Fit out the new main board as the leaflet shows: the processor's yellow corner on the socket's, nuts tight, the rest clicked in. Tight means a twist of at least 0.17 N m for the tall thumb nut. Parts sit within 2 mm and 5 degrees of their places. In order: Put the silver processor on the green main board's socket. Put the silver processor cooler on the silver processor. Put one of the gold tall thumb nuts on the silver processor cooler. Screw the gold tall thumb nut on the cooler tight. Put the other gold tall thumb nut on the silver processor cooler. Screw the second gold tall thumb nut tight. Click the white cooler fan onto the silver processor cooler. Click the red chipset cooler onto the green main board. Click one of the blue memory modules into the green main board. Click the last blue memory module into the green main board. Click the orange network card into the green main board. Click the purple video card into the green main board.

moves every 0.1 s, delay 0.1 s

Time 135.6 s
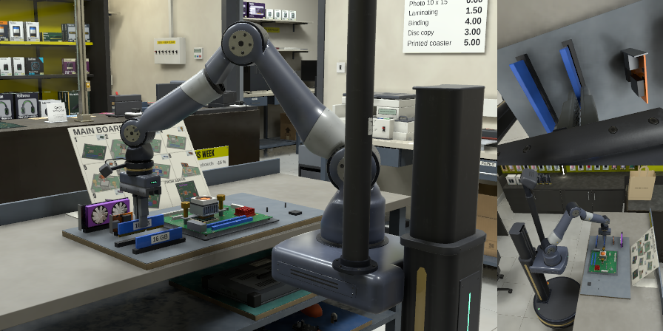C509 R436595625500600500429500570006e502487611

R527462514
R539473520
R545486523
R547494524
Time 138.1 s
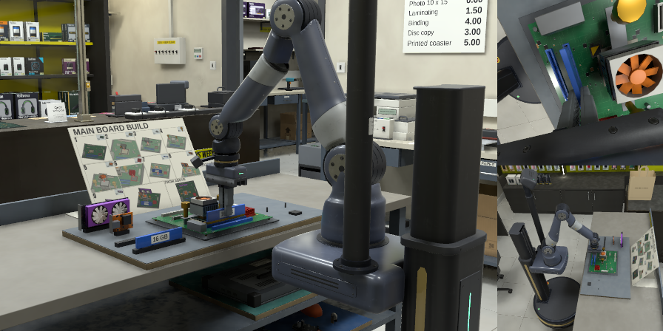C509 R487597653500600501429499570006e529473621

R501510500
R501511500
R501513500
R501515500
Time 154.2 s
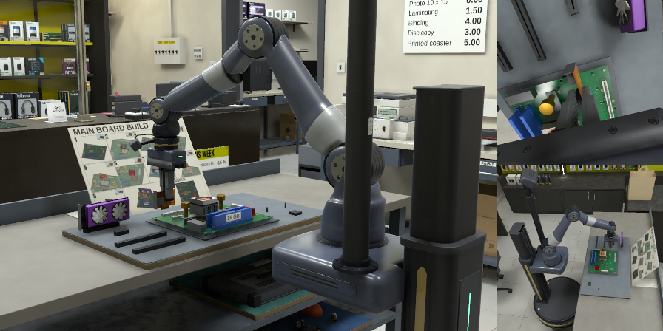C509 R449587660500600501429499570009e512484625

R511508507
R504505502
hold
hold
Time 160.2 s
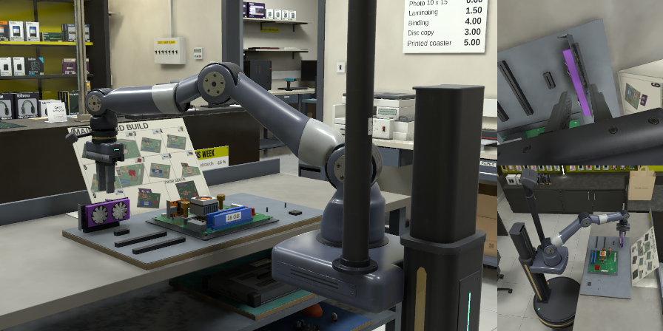C509 R408581654500600501429499570029e487510625

R502519501500501500500
R502521501
R502518500
R502514500
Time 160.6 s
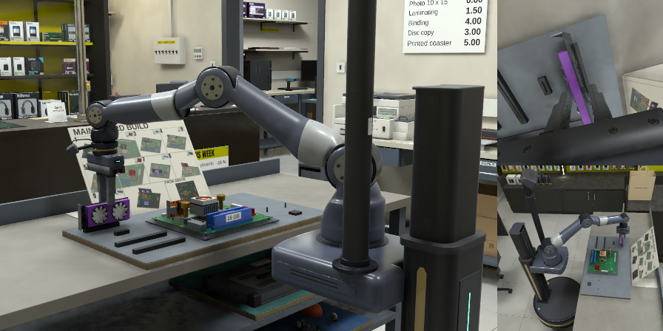C509 R408590654500600501429500571029e486513625

R502507500
R502502500
hold
R501499500500500500481
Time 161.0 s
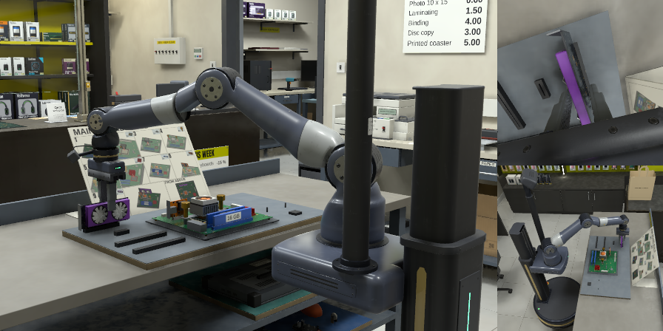C509 R409593654500600501429499571029e485513626

hold
hold
hold
hold
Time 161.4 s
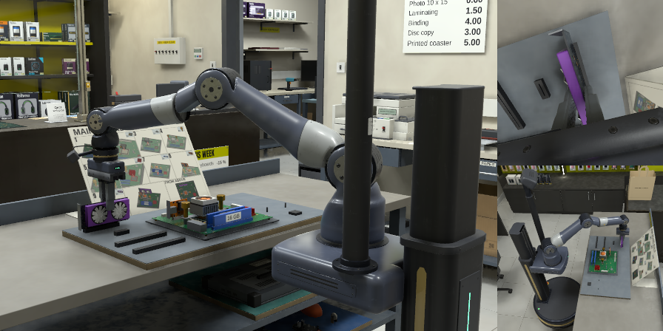C509 R408593654500600501429500571015e485514626

hold
hold
R501499500500500500490
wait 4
R501493499
R502487499
R502476500
R505468503
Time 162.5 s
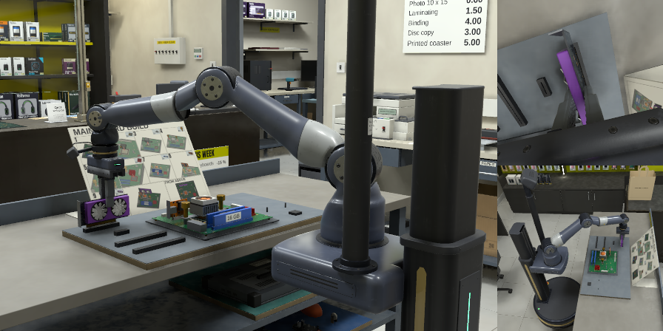C509 R409590654500600501429500571015e486513625

R519473510
R535484517
R543492522
R544498523
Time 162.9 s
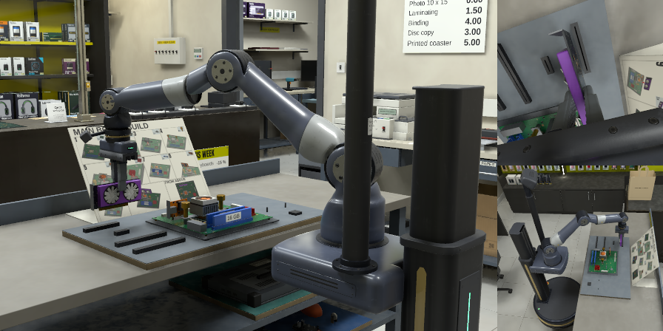C509 R418580659500600501429499571015e492503626

R544501522
R544501522
R544501522
R543501522
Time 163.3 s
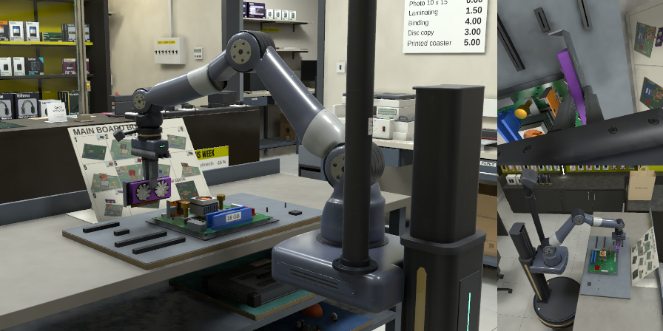C509 R437581669500600501429499571015e504492630

R540503520
R534506517
R522508511
R512508506
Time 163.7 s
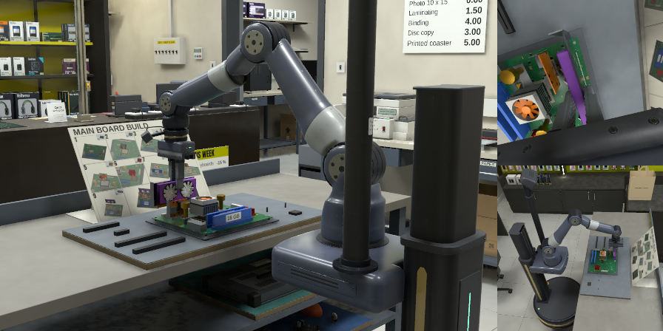C509 R453584678500600500429500571015e512487633

R505505502
R502501500
hold
hold
hold
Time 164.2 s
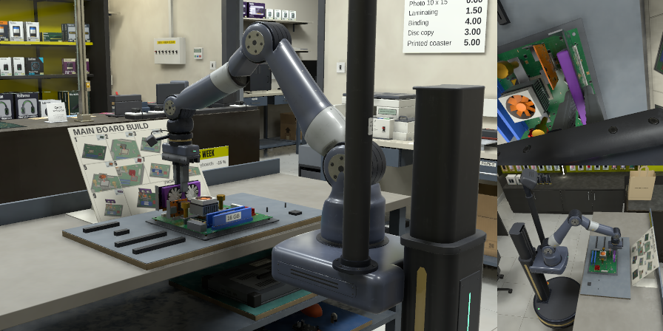C509 R455586679500600501429500571015e513487634

R501501500
R501503500
R501504500
R501504500
R502504500
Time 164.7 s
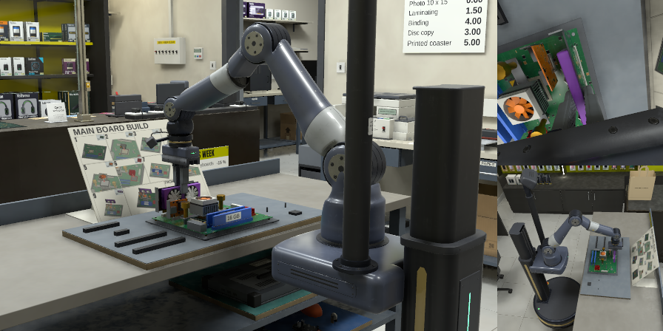C509 R454588679500600501429500571015e513488634

R502504499
R501506499
R500506499
R500506499
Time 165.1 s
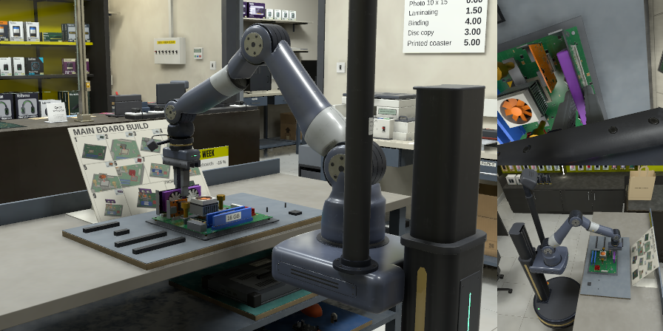C509 R455589679500600500429500571015e512488635

R500509499
R500511499
R500513499
R500515499
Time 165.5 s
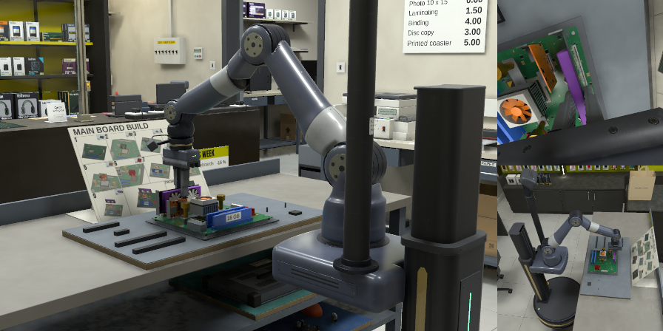C509 R455590679500600500429500571015e512488635

R500518499
R500520499
R499500501
R500500500
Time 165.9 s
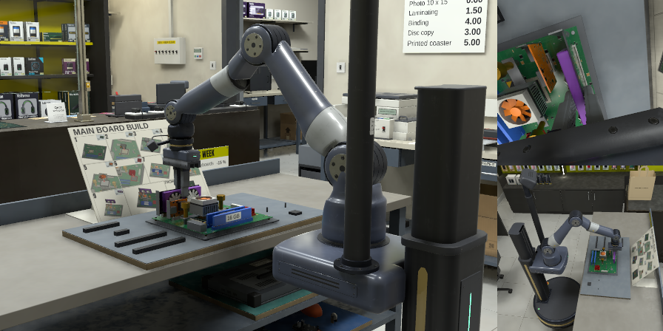C509 R455590679500600501429499571015e512489635

hold
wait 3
R500499499
R500497499
hold
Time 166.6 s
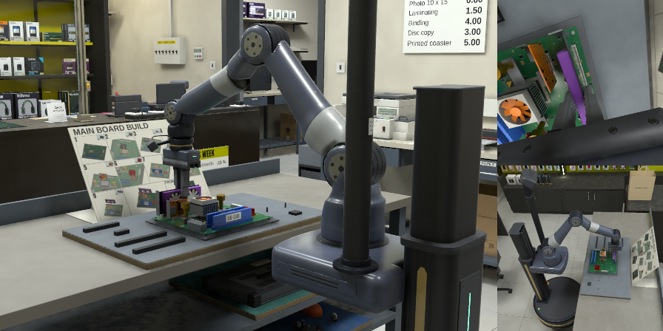C509 R455590679500600501429500571015e512488635

hold
R500499499500499500511
hold
hold
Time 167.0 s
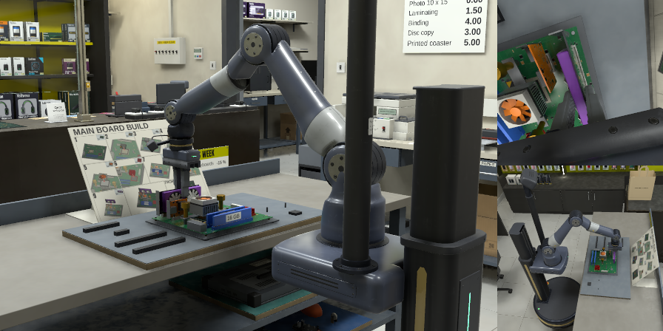C509 R455590679500600501429499570023e512488635

R501499500
R501498500
R501496500
R501492500
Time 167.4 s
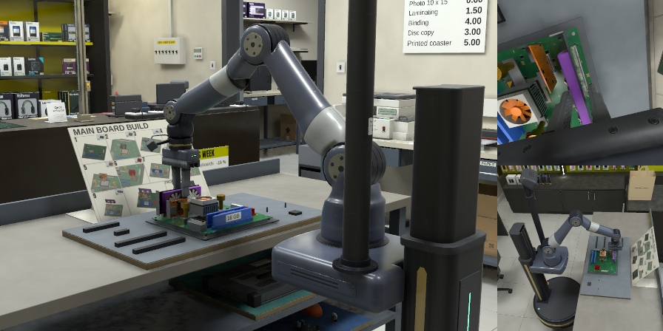C509 R455589679500600501429500570026e512488635

R502485500
R502473499
R502461499
R508456494
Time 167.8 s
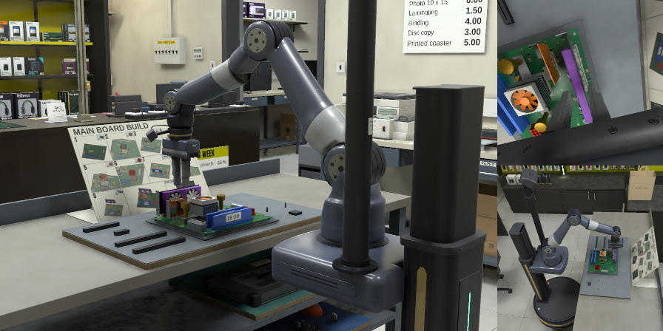C509 R455580679500600501429500570026e514486633

R515458489500500500524
R521464485
R524471482
R521480484
